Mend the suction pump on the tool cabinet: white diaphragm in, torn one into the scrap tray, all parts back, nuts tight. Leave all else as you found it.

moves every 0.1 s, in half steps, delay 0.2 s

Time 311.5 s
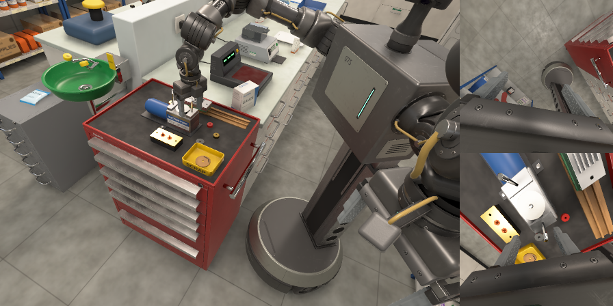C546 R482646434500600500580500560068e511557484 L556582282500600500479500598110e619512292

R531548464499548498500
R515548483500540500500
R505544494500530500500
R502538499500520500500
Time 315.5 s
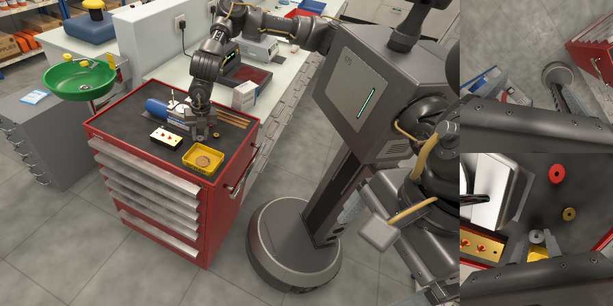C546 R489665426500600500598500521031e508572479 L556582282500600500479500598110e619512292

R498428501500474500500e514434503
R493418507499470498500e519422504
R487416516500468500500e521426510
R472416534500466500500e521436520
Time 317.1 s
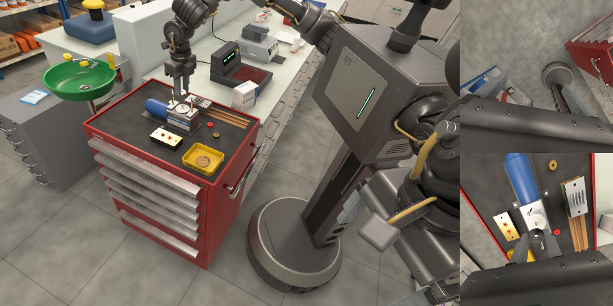C546 R470635448500600500550500586031e515548488 L556582282500600500479500598110e619512292

R500530500500494500500
R500518500
hold
hold
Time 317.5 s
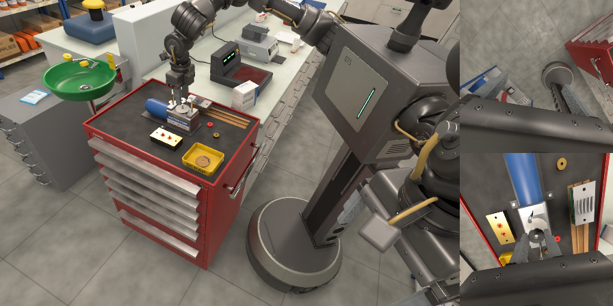C546 R470642448501600500544500590031e513552488 L556582282500600500479500598110e619512292

hold
hold
hold
R500504500
R500508500
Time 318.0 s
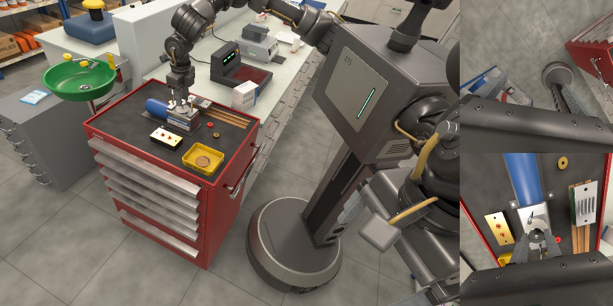C546 R470642448500600500544500590031e513552488 L556582282500600500479500598110e619512292

R500510500
R500510500
R501510502
R501510502
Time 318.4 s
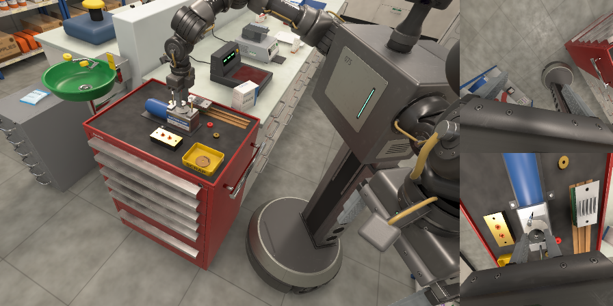C546 R470644448500600500544500590031e513553488 L556582282500600500479500598110e619512292

R500510500
R500510500
R500510500
R500510500
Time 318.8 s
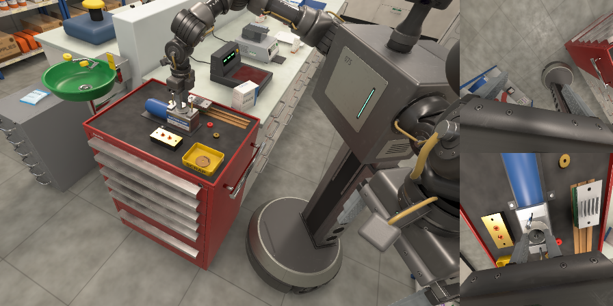C546 R470646448501600500544500590031e512554488 L556582282500600500479500598110e619512292

R500510500
R500508500
hold
R501502502
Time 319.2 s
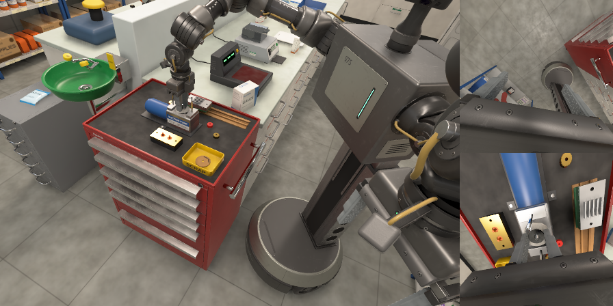C546 R470648448500600500544500590031e512556488 L556582282500600500479500598110e619512292

hold
R501502502500500500500
R500502500500500500515
hold
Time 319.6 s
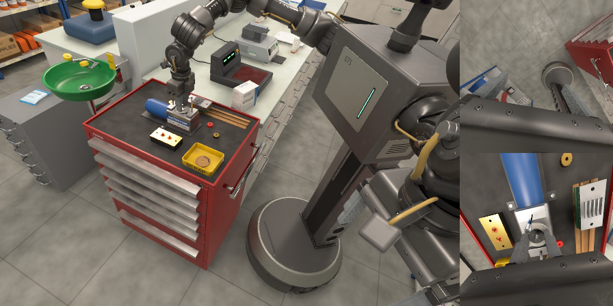C546 R470648448500600500544500590031e512556488 L556582282500600500479500598110e619512292

hold
hold
R500498500
R500482500
R500458500500496500491
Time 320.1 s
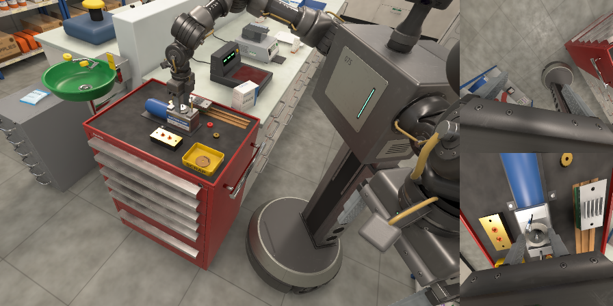C546 R470648448500600500544500590045e512556488 L556582282500600500479500598110e619512292

R500428500500488500500
R504408499500480500500
R516408501500478500500
R534424503500478500500
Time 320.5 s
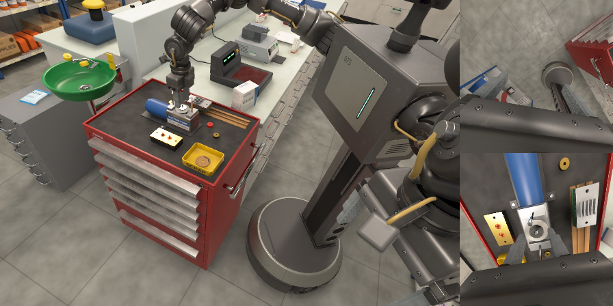C546 R470638448500600500539500592038e515548488 L556582282500600500479500598110e619512292

R559460508500480500500
R580494510500478500500
R591526512500476500500
R587544510500476500500
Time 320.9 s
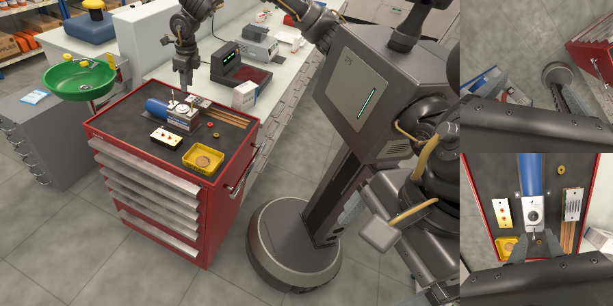C546 R477626449500600500526500596037e519540493 L556582282500600500479500598110e619512292

R572570506499476498500
R549588505501476497500
R526596502501480497500
R508596502500486500500
